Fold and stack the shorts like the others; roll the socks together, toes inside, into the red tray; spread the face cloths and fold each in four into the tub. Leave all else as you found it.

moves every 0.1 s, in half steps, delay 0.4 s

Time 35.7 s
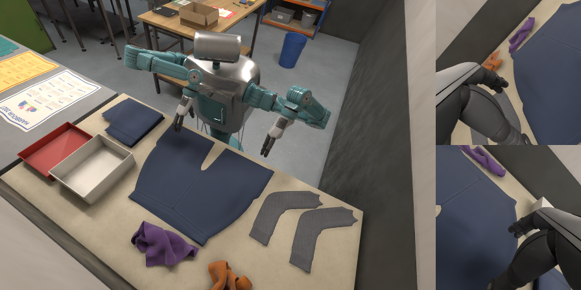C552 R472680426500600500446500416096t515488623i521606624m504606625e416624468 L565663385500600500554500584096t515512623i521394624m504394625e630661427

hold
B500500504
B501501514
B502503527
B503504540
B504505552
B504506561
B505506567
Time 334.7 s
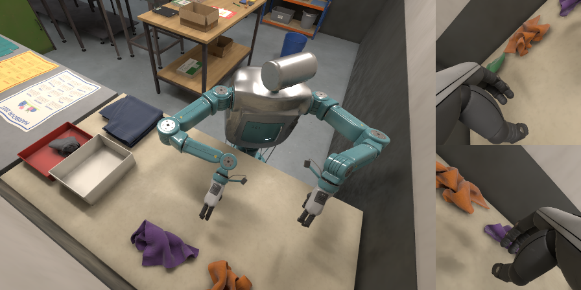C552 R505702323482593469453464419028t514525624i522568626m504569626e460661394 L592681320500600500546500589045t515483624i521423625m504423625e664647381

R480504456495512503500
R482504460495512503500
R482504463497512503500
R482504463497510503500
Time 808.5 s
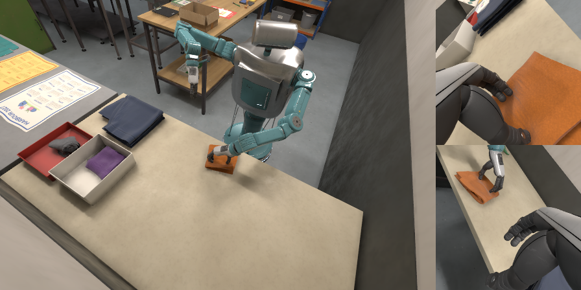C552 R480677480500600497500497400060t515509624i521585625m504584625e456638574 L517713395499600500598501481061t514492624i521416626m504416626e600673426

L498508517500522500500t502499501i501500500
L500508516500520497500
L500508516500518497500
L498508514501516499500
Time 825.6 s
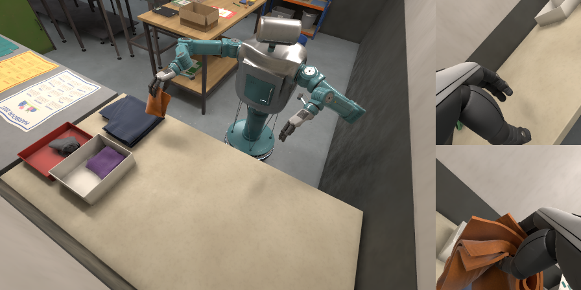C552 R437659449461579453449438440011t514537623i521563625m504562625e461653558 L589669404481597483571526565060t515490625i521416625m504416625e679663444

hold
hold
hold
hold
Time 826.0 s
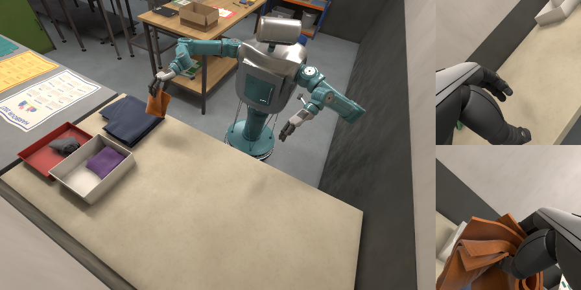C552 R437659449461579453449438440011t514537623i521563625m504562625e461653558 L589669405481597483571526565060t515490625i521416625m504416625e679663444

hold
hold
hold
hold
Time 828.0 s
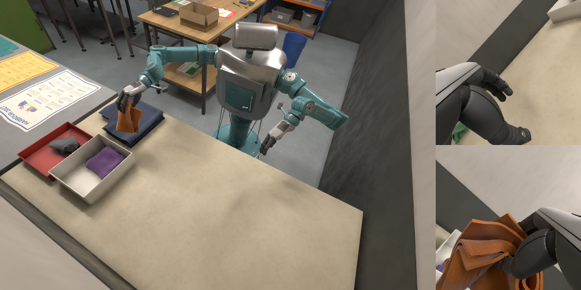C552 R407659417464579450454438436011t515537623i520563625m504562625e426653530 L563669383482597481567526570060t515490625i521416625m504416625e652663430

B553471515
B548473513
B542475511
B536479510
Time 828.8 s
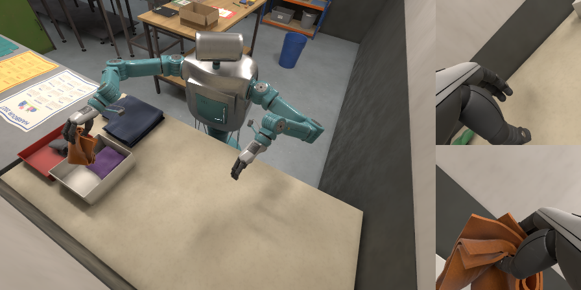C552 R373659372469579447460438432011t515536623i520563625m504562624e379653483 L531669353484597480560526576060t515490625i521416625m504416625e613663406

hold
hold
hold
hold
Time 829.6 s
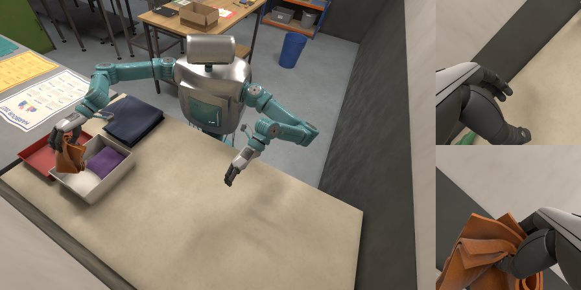C552 R369659365470579446461438432011t515536623i520563625m504561624e373653477 L527669348484597479559526577060t515490625i521416625m504416625e608663403

hold
hold
hold
hold
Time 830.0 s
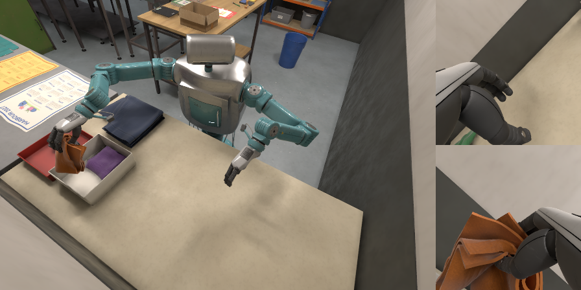C552 R369659365470579446461438432011t515536623i520563625m504561624e372653477 L526669348484597479559526577060t515490625i521416625m504416625e608663403

hold
R501500501504500498500
R503500505507500495500
R506498508512500492500
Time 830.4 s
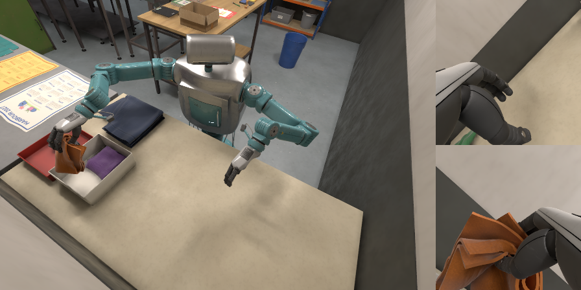C552 R369659365470579446461438432011t515536623i520563625m504561624e372653477 L526669348484597479559526577060t515490625i521416625m504416625e608663403

R508498512521500489500
R509498514526500486500
R509498516527500484500
R509498516530500484500
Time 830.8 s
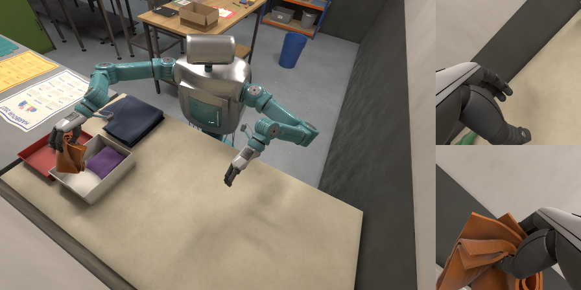C552 R369659366472582450459443429011t515536623i520563625m504561624e373652476 L526669348484597479559526577060t515490625i521416625m504416625e608663403

R509500514532500483500
R508502512532500483500
R508502512530500484500
R506504511530502484500
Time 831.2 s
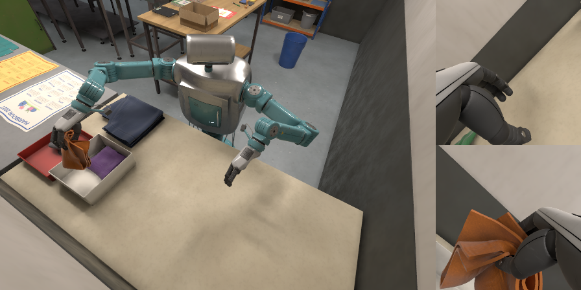C552 R372659370482593468454463419010t515536623i520562625m504561624e374647473 L526669348484597479559526577060t515490625i521416625m504416625e608663403

R505504510529502483500
R506508508529500483500
R505512510530500484500t504522491
R505514507530500484500
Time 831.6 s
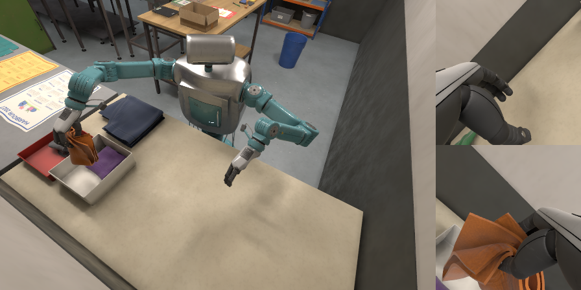C552 R373660373492599487451485414010t514536624i520560624m504561624e377644468 L526669348484597479559526577060t515490625i521416625m504416625e608663403

R503516505530500484500m500494498
R503516505527500484500
R502514504523500486500
R500510503516500491500
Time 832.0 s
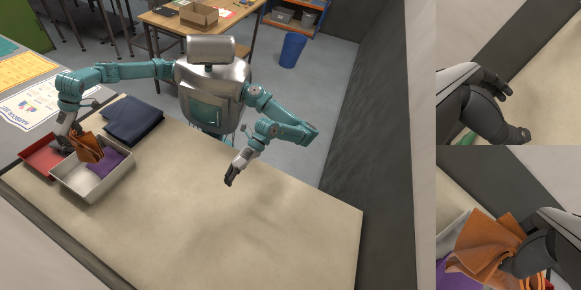C552 R375662376505600509450510414010t514535624i520560624m504561624e382641461 L526669348484597479559526577060t515490625i521416625m504416625e608663403

R501506501511500497500
hold
hold
hold
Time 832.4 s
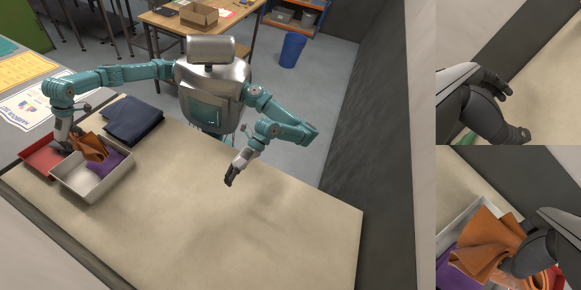C552 R376665378516595527453531417010t514535624i520559624m504560624e390638452 L526669348484597479559526577060t515490625i521416625m504416625e608663403

hold
hold
R501500501501500499500
hold
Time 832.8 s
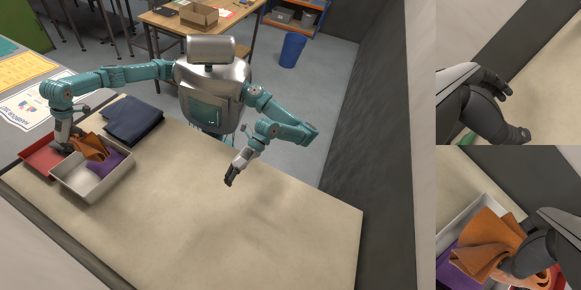C552 R376666378516594530453534418010t514535624i520559624m504560624e393637450 L526669348484597479559526577060t515490625i521416625m504416625e608663403

hold
R500500500
hold
hold
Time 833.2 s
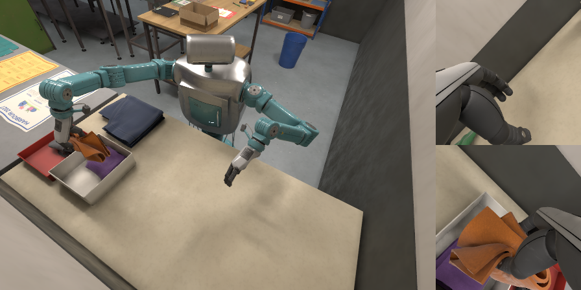C552 R376666378517594530453534418010t514535624i520559624m504560624e393637450 L526669348484597479559526577060t515490625i521416625m504416625e608663403

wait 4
R506508514497502500500e471506530
R513518528496502502500
R518526537495500503500
R520530534495500503500
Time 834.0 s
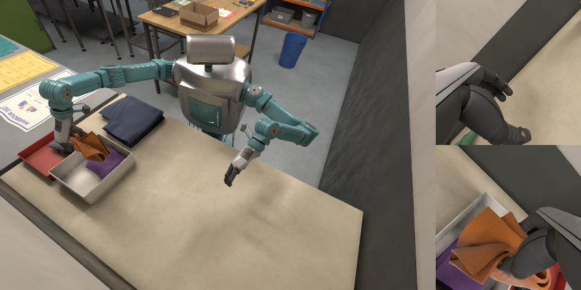C552 R376666378517594530453534418010t514535624i520559624m504560624e393637450 L527669348484597479559526577060t515490625i521416625m504416625e608663403

R522536530495500503500
R517540526496500502500
R512542519
R508542512
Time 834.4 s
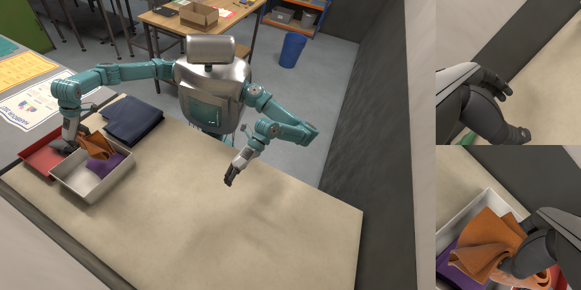C552 R379670384515595526452530417010t514535624i520559624m504560624e385640458 L526669348484597479559526577060t515490625i521416625m504416625e608663403

R503536503503500497500
R497530495
R491524486504500496500
R486522480505500497500
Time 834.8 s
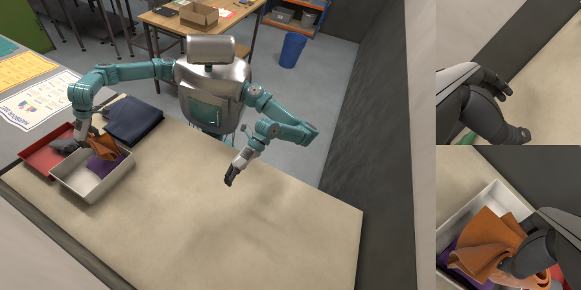C552 R383679389513596524452527417010t514535624i520559624m504560624e378647467 L527669348484597479559526577060t515490625i521416625m504416625e608663403

R483518474504500498500
R483516471504500498500
R483516471504500498500
R483520471504500498500
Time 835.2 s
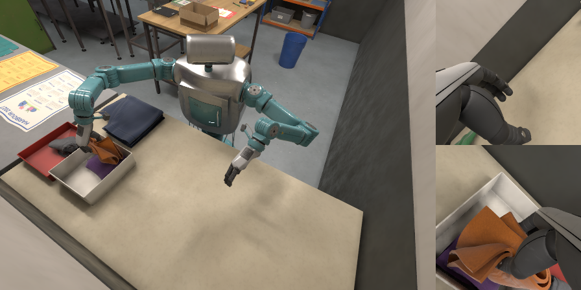C552 R381685387516595526452530417010t514535624i520559624m504560624e378649465 L527669348484597479559526577060t515490625i521416625m504416625e608663403

R483522474504500498500
R484524475504500498500
R486524477504500498500
R486526480504500498500
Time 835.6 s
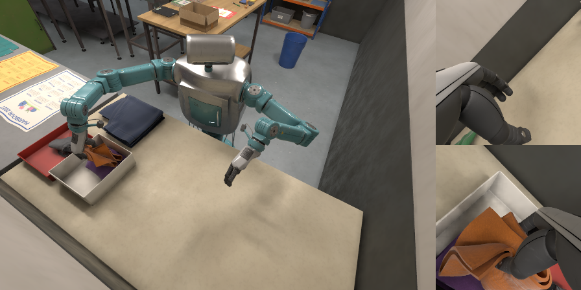C552 R377689380517594529453534419010t514535624i520559624m504560624e383650457 L527669348484597479559526577060t515490625i521416625m504416625e608663403

R488528481
R489530482
R489530485
R492530488
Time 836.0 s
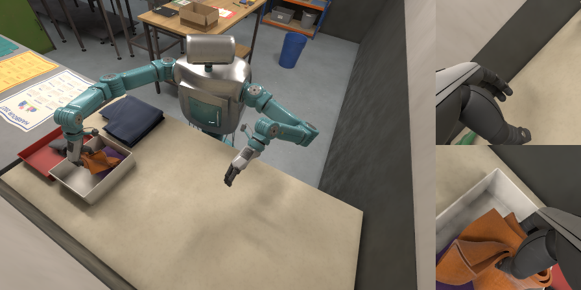C552 R374694376519593532454537420010t514535624i520559624m504560624e389651450 L527669348484597479559526577060t515490625i521416625m504416625e608663403

R495528490
R495526493i500487496
R496522496
R500518497
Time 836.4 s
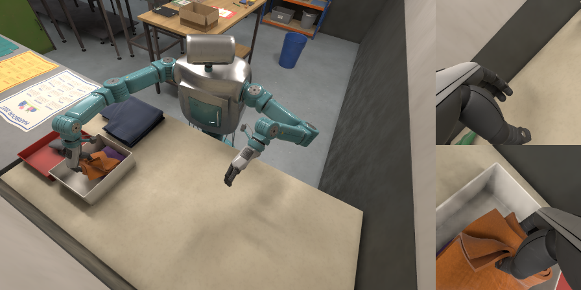C552 R372700373519593533454538420010t514535624i520559624m504560624e393653446 L526669348484597479559526577060t515490625i521416625m504416625e608663403

R500510497t503523491
hold
R500500500m501494498
hold
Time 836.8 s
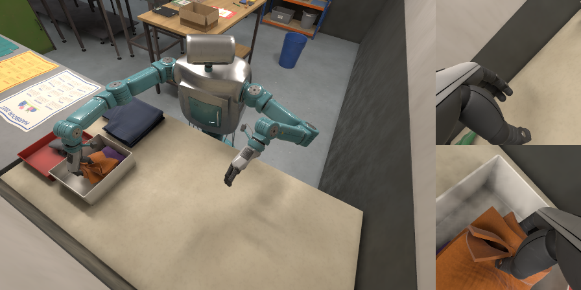C552 R371705371519593533454538420010t514535624i521559625m504561624e396655443 L526669348484597479559526577060t515490625i521416625m504416625e608663403

hold
hold
R497502497
R497504495t502517494i499491497m500496499
